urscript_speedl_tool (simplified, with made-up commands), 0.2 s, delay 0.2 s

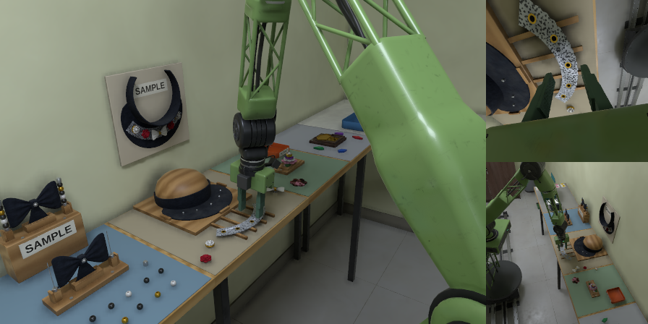R -1 518 884, -7 100 4, 80 8 -60, 47. Base. Camera 558, -2 38 92, 100 4 0

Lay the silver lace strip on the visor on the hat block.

speedl(in_tool([0.000, 0.000, 0.000, 0.00, 0.00, 0.00]), a=5)
rq_move(140)
set_base([0.000, 0.000, 0.00])
